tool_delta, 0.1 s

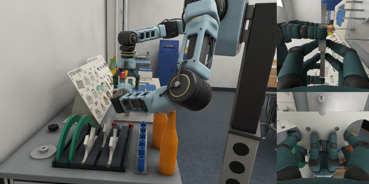R -48 237 899, 0 100 -2, 100 0 -6, 85, tips 19 -51 132, 19 50 132, -19 51 132, -19 -52 132. L -46 246 914, 6 -2 100, 1 100 2, 3, tips 19 10 129, 19 -10 130, -19 -10 130, -19 10 130. Base. Camera 426, 1 29 96, 100 -4 0

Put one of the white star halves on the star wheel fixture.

R501500501500500500483t500529498i500456494m500456494r500545494 L500500499500500500497t500478487i500536474m500536474r500464474 B500500500
